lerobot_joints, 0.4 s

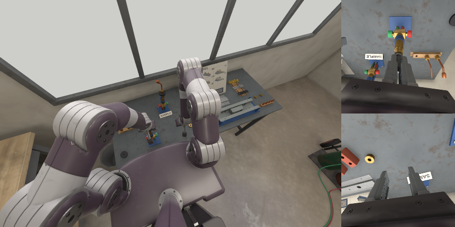R joints 8 45 30 127 0 -40 0, 327 -228 932, 29 -4 -95, 14 99 0, 45. L joints -41 -7 67 98 -38 12 66, 319 0 1045, 25 -5 -97, 20 98 0, 11. Torso joints 867. Base. Camera 5 -25 1726, 47 -18 -86, -36 -93 0
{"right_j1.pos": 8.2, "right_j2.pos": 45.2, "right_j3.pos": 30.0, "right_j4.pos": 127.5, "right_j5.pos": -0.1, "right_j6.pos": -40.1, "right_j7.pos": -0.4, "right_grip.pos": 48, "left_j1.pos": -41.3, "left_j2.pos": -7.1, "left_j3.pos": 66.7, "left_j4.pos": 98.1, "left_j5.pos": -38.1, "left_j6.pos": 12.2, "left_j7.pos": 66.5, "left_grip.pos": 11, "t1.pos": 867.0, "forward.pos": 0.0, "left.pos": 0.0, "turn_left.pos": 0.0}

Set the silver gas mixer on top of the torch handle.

{"right_j1.pos": 8.3, "right_j2.pos": 45.3, "right_j3.pos": 30.0, "right_j4.pos": 127.4, "right_j5.pos": -0.1, "right_j6.pos": -40.0, "right_j7.pos": -0.4, "right_grip.pos": 48, "left_j1.pos": -41.3, "left_j2.pos": -7.0, "left_j3.pos": 69.3, "left_j4.pos": 95.9, "left_j5.pos": -39.5, "left_j6.pos": 11.8, "left_j7.pos": 68.0, "left_grip.pos": 0, "t1.pos": 867.0, "forward.pos": 0.0, "left.pos": 0.0, "turn_left.pos": 0.0}
